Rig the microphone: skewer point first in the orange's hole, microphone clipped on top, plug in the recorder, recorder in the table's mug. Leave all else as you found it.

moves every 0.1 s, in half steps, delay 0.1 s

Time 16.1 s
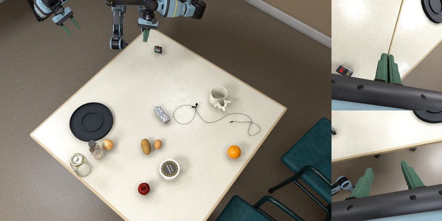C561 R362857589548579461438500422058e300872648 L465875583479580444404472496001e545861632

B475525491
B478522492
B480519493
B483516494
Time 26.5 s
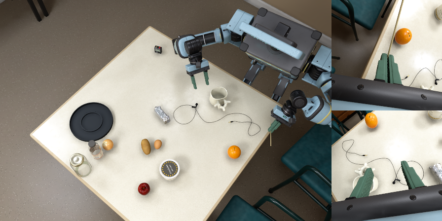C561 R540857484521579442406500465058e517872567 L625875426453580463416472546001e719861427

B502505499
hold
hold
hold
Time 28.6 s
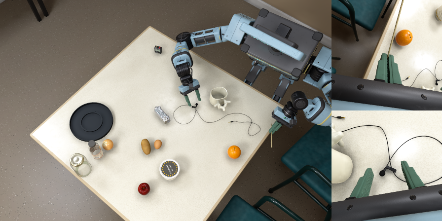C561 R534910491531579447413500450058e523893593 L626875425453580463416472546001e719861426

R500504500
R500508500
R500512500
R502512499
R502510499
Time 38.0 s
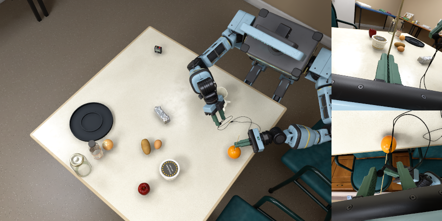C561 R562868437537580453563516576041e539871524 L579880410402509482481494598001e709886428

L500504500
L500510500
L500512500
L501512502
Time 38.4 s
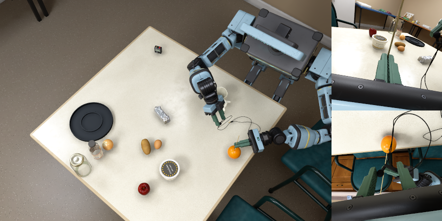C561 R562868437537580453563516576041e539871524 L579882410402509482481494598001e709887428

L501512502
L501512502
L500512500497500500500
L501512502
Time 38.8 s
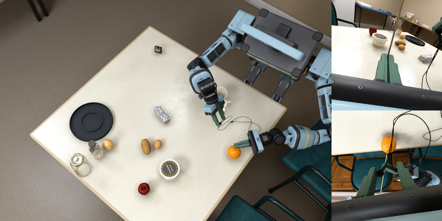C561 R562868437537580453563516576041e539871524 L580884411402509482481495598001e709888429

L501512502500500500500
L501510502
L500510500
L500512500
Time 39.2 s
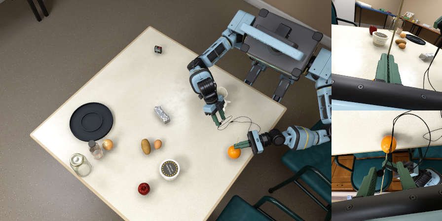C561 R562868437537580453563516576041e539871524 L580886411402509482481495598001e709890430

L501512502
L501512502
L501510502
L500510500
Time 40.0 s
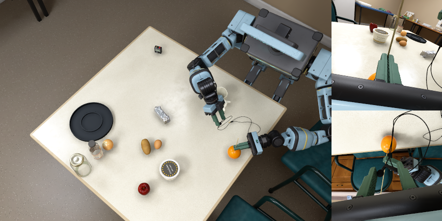C561 R562868437537580453563516576041e539871524 L580891411402509482482495598001e710893431

L502508499
L502512499
R500500500 L502516499
L500520500
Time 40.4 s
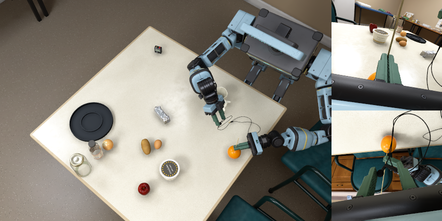C561 R562868437537580453563516576041e539871524 L580891411402508482482495598001e710894432

L500524500
L500526500
L503528500
L503532500
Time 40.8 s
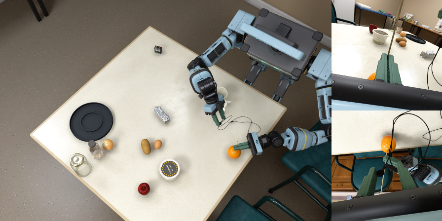C561 R562868437537580453563516576041e539871524 L580892411402506482482495598001e710895432

L503536500
L503538500
L503536500
L503536500
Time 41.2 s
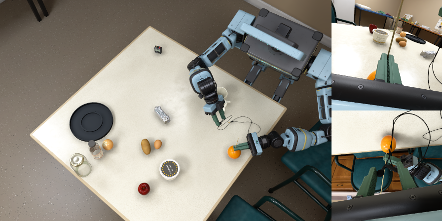C561 R562868437537580453563516576041e539871524 L580893412402506482482495598002e710897433

hold
hold
hold
R510470477493502495500
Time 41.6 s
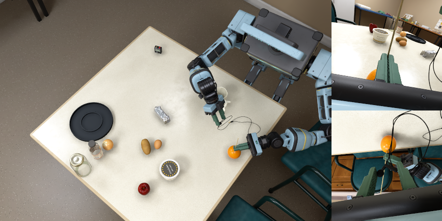C561 R562868437537580453563516576041e539871524 L580894412402506482482495598001e710897433

R522440457487502490500
R527426447483502488500
R524430447483504488500
R524436447484504490500
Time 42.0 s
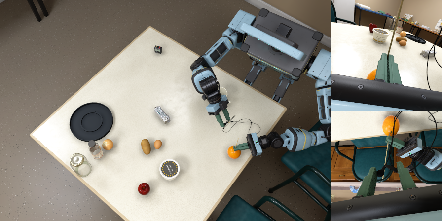C561 R567853427542571444566518573041e544864518 L580894412402506482482495598001e710897433

R527448445487502493500
R530464442491502495500
R533482442495502497500
R531498446
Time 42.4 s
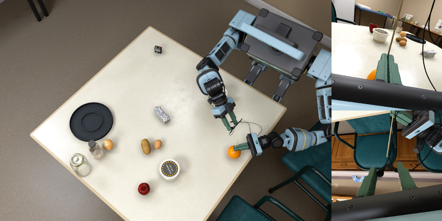C561 R574845416545565439568521571041e552855511 L580894412402506482482495598001e710897433

R526512453
R517526471
R508532488
R500524497
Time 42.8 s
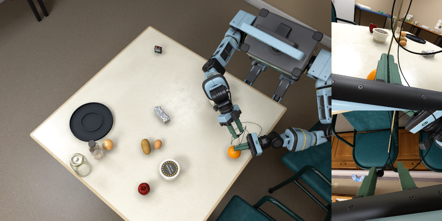C561 R578849409544565438568521570041e557855508 L580894412402506482482495598001e710897433

hold
hold
hold
hold
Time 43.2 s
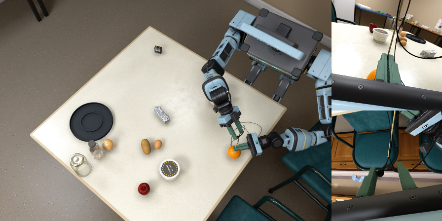C561 R578850409544565438568521571041e557856508 L580894412402506482482495598001e710897433

hold
R497502497
hold
R499502496
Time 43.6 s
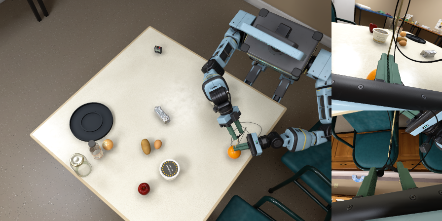C561 R578850409544565438568521571041e557856508 L580894412402506482482495598001e710897433

hold
hold
R499502498
hold
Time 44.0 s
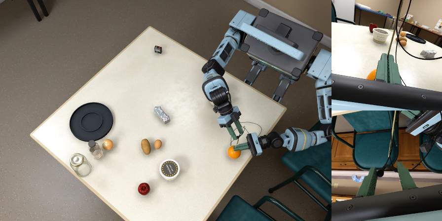C561 R578850409544565438568521571041e557856508 L580894412402506482482495598001e710897433

hold
hold
hold
hold
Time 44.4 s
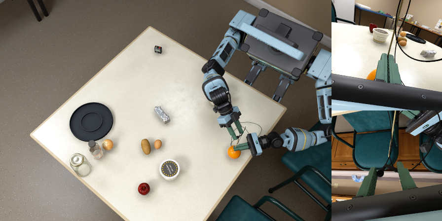C561 R578850409544565438568521571041e557856508 L580894412402506482482495598001e710897433

hold
hold
R499508498
R498514501498500501500
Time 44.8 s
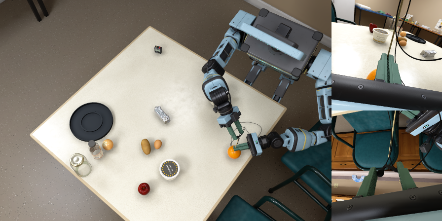C561 R578851409544565438568521571041e557856508 L580894412402506482482495598001e710897433

R498516501
R500514500
R500510500
hold
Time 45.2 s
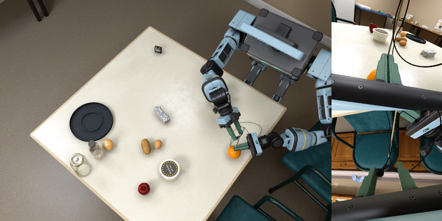C561 R578853409544565438568522570041e555859509 L580894412402506482482495598001e710897433

hold
hold
R500502497
hold
R500504497
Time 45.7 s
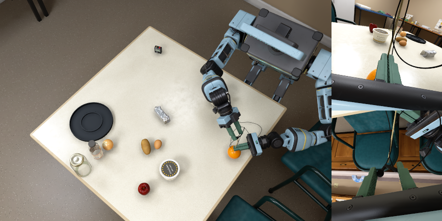C561 R578854409544565438568522570041e555859509 L580894412402506482482495598001e710897433

R502506499
R502510499
R499512498
R499512498
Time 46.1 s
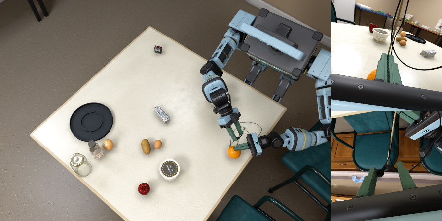C561 R578855410544565438568522570041e555861509 L580894412402506482482495598001e710897433

R499512498
R499510498
R499512498
R499516498
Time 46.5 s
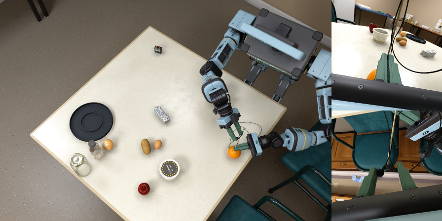C561 R578856410544564437568522570041e555862509 L581894412402506482482495598001e710897433

R500518497
R500522497
R500524497503500500500
R497528497
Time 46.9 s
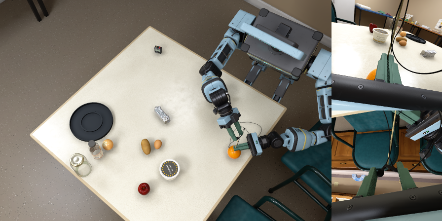C561 R579856410544563436568523570041e554863510 L581894412402506482482495598001e710897433

R497532497
R499534496
R498504494503500500500 L497504497500500500500
R498504494504500502500
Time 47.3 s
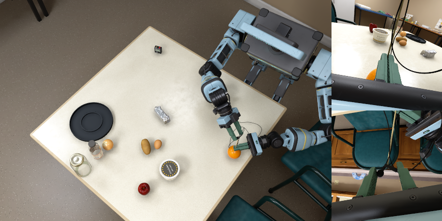C561 R579856410545562436568523570041e554864510 L581894412402505482482495598001e710898433

R499504496
hold
hold
hold
R499502498504500502500
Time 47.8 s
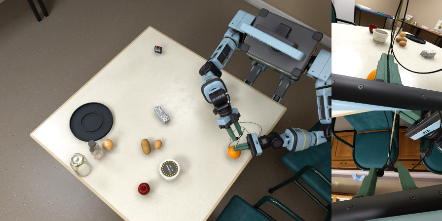C561 R578856410545563436568522570041e554863510 L580894412402505482482495598001e710898433

R499498498
hold
hold
hold
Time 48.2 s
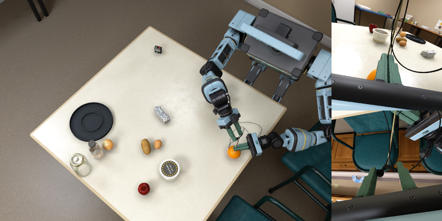C561 R578856409544564438568521570041e555861509 L580894412402505482482495598001e710898433

R500498500498500501523
hold
hold
R499502498
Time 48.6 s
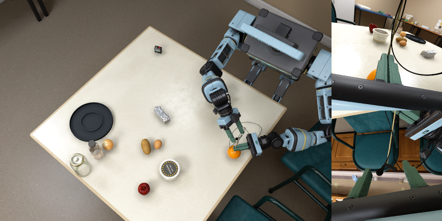C561 R578855409544564437568522570064e555861509 L580894411402506482482495598001e710897433

R494494505
R485480520
R477470532
R473468537
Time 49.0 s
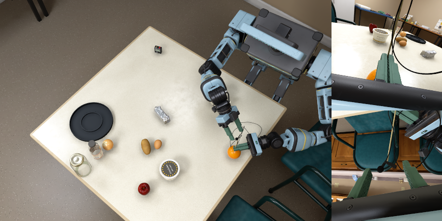C561 R576852413544564437568522570064e552860511 L580894411402506482482495598001e710897433

R473474537
R472480538
R471486541
R470488542
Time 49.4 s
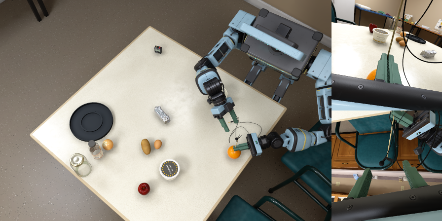C561 R570847422544564437568522570064e546861516 L580894411402506482482495598001e710897433

R468492544
R468492544
R470492542
R469492541
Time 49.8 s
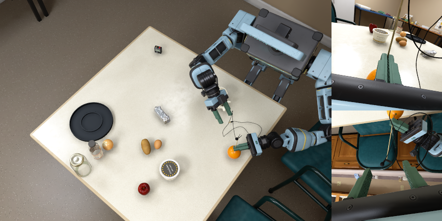C561 R563844431544564437568522570064e539863522 L580894411402506482482495598001e710897433

R475496533
R488498514
hold
R502500499
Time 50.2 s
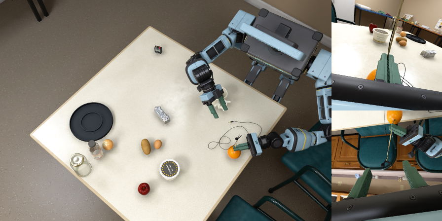C561 R560844435544564437568522570064e537863525 L580894411402506482482495598001e710897433

hold
hold
R494504502501498502482 L502504499500500500535
R470520517497490513500
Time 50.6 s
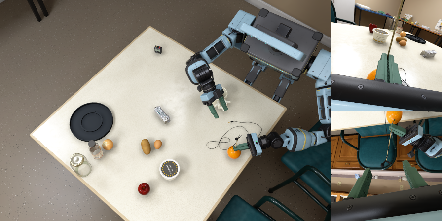C561 R559844436544564437567522570059e537863525 L580894411402505482482495598002e710898433

R444536532490482523500
R429546542490478529500
R428546545490476529500 L504498502
R430546544490476529500 L528496506
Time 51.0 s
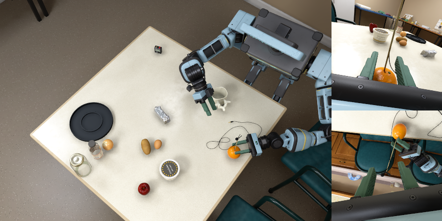C561 R546853444540568439550539577046e530868533 L581895412402506482482495598036e711898433

R430546544490476529500 L555494507
R433544544490476529500e480526542 L571490512
R433544544490476529500 L577486515500500497490
R434546545491476530500 L578480527501500492500
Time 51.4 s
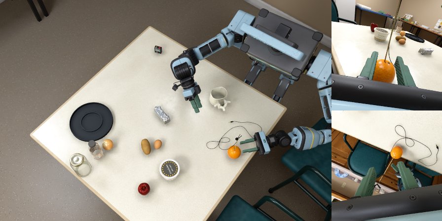C561 R531863453536572440526554580046e525873543 L595893414402507482482495598031e725896435

R436542549491476530500 L577476538503500485500
R439540552491476528500 L564476551506500475500
R441540555491474528500 L552480561506502467500
R444542555494474528500 L543484566508502462500
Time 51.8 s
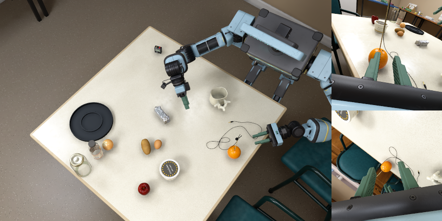C561 R517871465531575442498562579046e521877555 L609888425405524482481495598026e738883435

R448540557494474528500 L538486567507500461500
R450538559496472527500 L536490566507500461500
R449536561496472527500 L531492565507502461500
R453536563496472527500 L520496561507502461500
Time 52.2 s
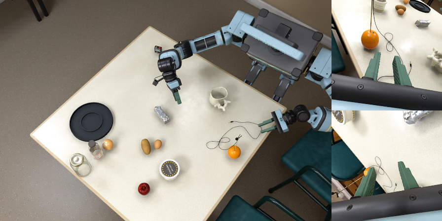C561 R506880477527579445470562573046e519879566 L617886439415551484479496598026e738873433

R456536566499472527500 L511500555507502461500
R459534567500470526500 L503506552507500461500
R460532565500470526500 L495510548507500461500e417470470
R461530567499470524500 L484516544507500461500
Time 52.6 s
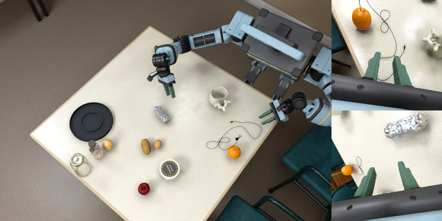C561 R497887492523583449444554563046e518880578 L619887450433573487478497598026e723868427

R464528570499470524500 L474520538507500461500
R467526570500470523500 L465528536507502461500
R470524571500468523500 L457532532508502462500
R472522571500468523500 L450534527508500462500
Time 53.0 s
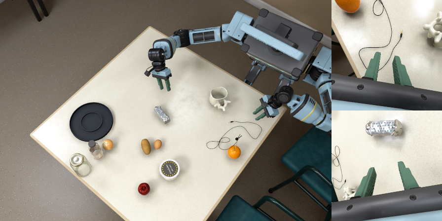C561 R490893507519586453423542547046e519879590 L612893457457590492478498598026e699864424

R475520571502468522500 L445536524506500462500
R478518572503468520500 L442538524506500462500
R479516573503466520500 L442538524507500464500
R481514575503466520500 L445544524505500465500
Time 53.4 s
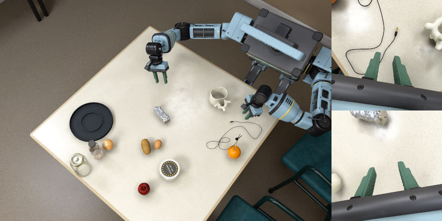C561 R485897523515590459408528527046e520876602 L599900462484599497477499597026e675862429

R483512575504466517500 L451550522505500468500
R485510574505466516500 L467556514504500479500
R486508573505466516500 L485556504501500492500
R491504572505466516500 L497538500
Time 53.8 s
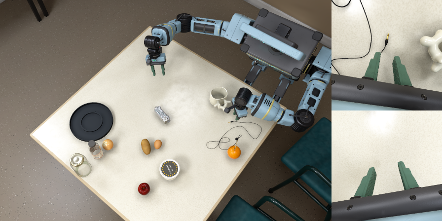C561 R482899539513593466401515503046e523869614 L592912466501600500477500597026e661866435

R492504573505466516500
R494502572505464516500
R495500571506464513500
R498498571507464512500
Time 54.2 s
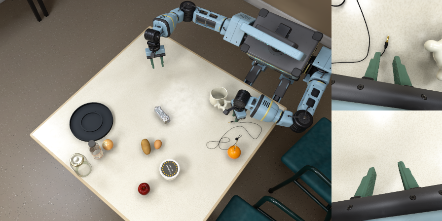C561 R480899554509596472403503477046e529855624 L592914466500600500477500597026e661867435

R498496571507464512500
R500492570506464511500
R501490568506464511500
R504490569508462509500
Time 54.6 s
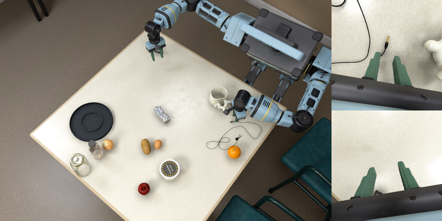C561 R480898569507598480412497452046e535842630 L592914466500600500477500597026e661867435

R504490569509462508500
R506488567509464508500
R506488567509464508500
R506494567509462505500
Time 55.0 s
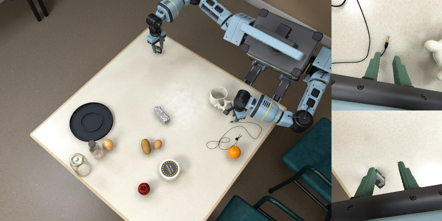C561 R481895584505599488429495430046e541835635 L592914466500600500477500597026e661867435

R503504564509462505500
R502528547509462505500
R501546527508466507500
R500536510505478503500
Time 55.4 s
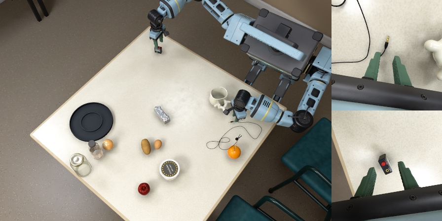C561 R482901594503600496451498413046e545833637 L592914466500600500477500597026e661867435

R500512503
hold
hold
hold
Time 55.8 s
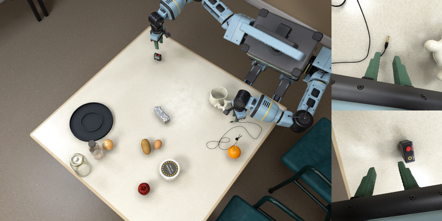C561 R482902595503600497454498411046e544834637 L592914466500600500477500597026e661867435

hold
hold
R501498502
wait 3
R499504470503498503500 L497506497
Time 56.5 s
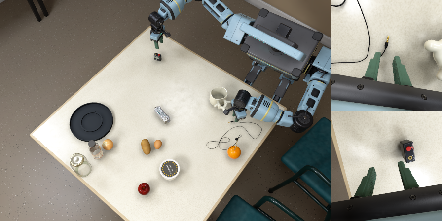C561 R482902595503600497454498411046e545833637 L592914466500600500477500597026e661867435

R498506443504494505500 L496512495500502500500
R498510430504492505500 L495516494
R495508437504494505500 L495514494502502499500
R497504461 L497508497
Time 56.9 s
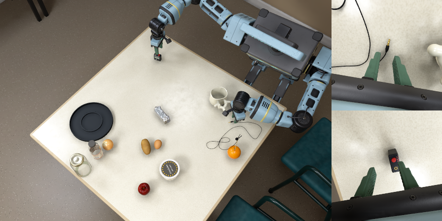C561 R481904582500600500458500409046e539838633 L591916464501600500479500598026e661868435

hold
L500500500
R501500502
hold
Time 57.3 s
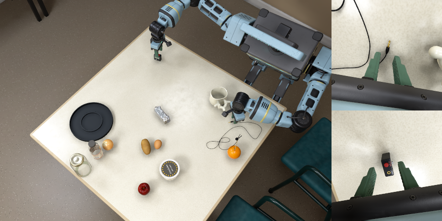C561 R481904580499600500458500409046e538838632 L591917464501600500479500598026e661869435

R500506500 L497502500498500501500
R500510500 L496504498
R502512499500500497500 L496504498
R502512499 L496504498
R500512500 L497506500
